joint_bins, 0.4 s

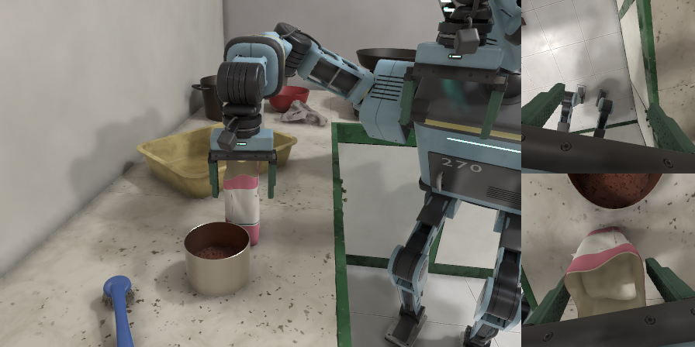R joints -8 139 48 77 120 -83 -12, 638 -358 101, 0 0 -100, 58 -82 0, 96. L joints 164 -1 -79 70 116 -109 78, 495 -56 258, 0 0 -100, 0 -100 0, 110. Torso joints 127. Camera 1136 47 439, -73 -53 -42, -59 81 0

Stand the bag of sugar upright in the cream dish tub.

127 127 127 130 127 131 129 223 128 128 128 128 128 128 128 255 128
